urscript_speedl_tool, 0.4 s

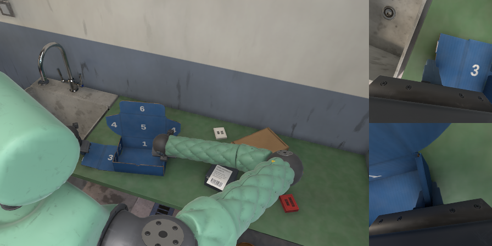R -45 1088 878, 4 91 42, 100 0 -9, 9. L -446 1082 885, 3 94 35, 99 1 -12, 0. Base. Camera 1111, 3 70 72, 100 -4 0

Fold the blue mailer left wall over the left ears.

speedl(in_tool([0.000, 0.000, 0.000, 0.00, 0.00, 0.00]), a=5) # right
rq_move(239) # right
speedl(in_tool([0.031, 0.045, -0.064, -0.35, 0.03, -0.17]), a=5) # left
rq_move(248) # left
set_base([0.000, 0.000, 0.000])
